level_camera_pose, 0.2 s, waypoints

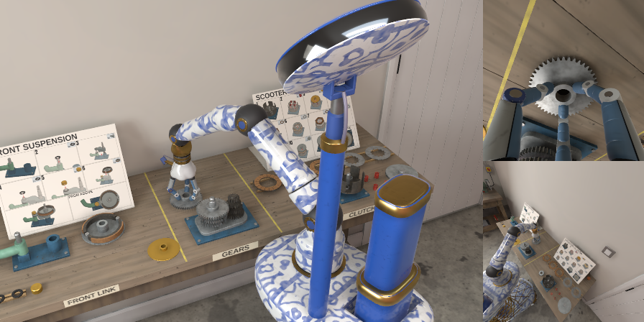R -219 1138 1476, 0 100 1, 90 0 43, 36, tips 0 -26 146, 22 12 146, -23 13 146. Base. Camera 1162, -1 56 83, 100 2 0
R445785619500600501590500543036t500500500i500500500m500500500 B500500500

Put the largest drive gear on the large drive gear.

R445785619499600501590500543019t500532482i464480473m536479474
